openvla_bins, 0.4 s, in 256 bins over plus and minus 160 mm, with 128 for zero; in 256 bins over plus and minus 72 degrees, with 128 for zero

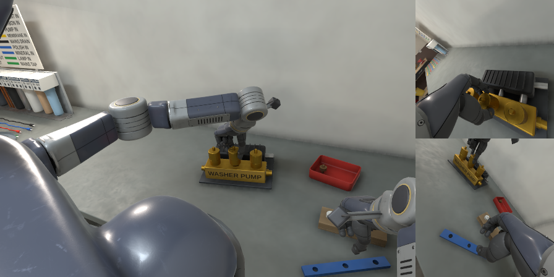R 300 211 561, 11 85 51, 0 -51 86, 27, tips 15 26 124, 24 68 126, 6 68 125, -10 40 67, -21 39 60. L 86 42 858, 11 85 51, 51 39 -76, 34, tips 17 -22 125, 24 -71 125, 6 -71 125, -10 -43 56, -22 -42 52. Base. Camera 594, -11 -85 -51

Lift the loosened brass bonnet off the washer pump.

128 128 128 128 128 128 70 128 128 128 128 128 128 128 128 128 128 128 128 128 128 128 128 127 128 136 194 168 71 127 122 127 128 130 128 128 131 128 129 130 135 129 130 134 128 128 128
